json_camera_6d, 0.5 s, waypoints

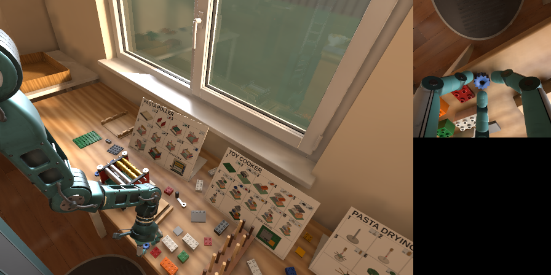R -233 416 872, -10 76 64, 18 -62 76, 33, tips 0 -25 153, 21 12 152, -21 12 152. Base. Camera 918, 10 -76 -64
{"arm": {"position": [-0.233, 0.416, 0.872], "rotation": [-0.979, -0.190, 0.075, 0.179, -0.624, 0.761], "gripper": 0.033, "thumb": [0.000, -0.025, 0.153], "index": [0.021, 0.012, 0.152], "middle": [-0.021, 0.012, 0.152]}, "base": [0.000, 0.000, 0.000]}

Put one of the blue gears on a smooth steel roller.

{"arm": {"position": [-0.234, 0.417, 0.874], "rotation": [-0.979, -0.190, 0.075, 0.179, -0.624, 0.761], "gripper": 0.024, "thumb": [0.000, -0.020, 0.153], "index": [0.017, 0.010, 0.152], "middle": [-0.017, 0.010, 0.152]}, "base": [0.000, 0.000, 0.000]}
